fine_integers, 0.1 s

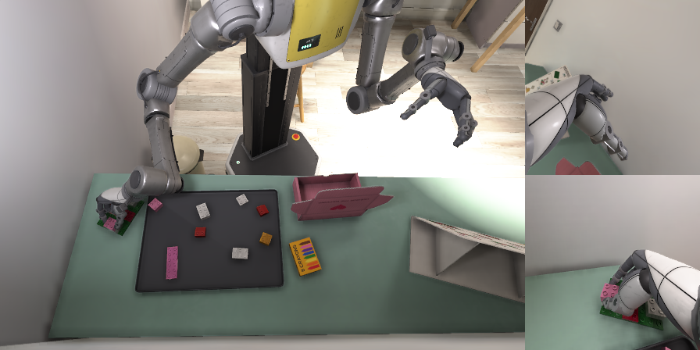R 229 -766 49, 34 -43 -84, -81 -58 -2, 14, tips 15 30 134, 18 70 135, 7 48 67, -11 46 60. L 525 15 440, 47 -86 -20, -88 -46 -10, 104, tips 9 10 133, 25 -112 135, 6 -113 135, -11 -113 131. Base. Camera 677 -520 943, -38 25 -89, 47 88 5
22915,-76595,4883,24844,-12886,7587,1363,1512,2954,13392,1767,7047,13528,664,4825,6744,-1108,4641,6009,52484,1501,44040,17168,-11400,14852,10370,877,987,13311,2492,-11248,13484,649,-11252,13532,-1138,-11326,13128,0,0,0

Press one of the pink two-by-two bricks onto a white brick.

22943,-76594,4650,24849,-12890,7583,0,2013,6357,12092,2290,3748,12025,663,4815,6779,-1103,4562,6063,52481,1493,44036,17155,-11395,14866,10370,878,986,13311,2493,-11249,13484,650,-11251,13532,-1138,-11326,13128,5,-18,3
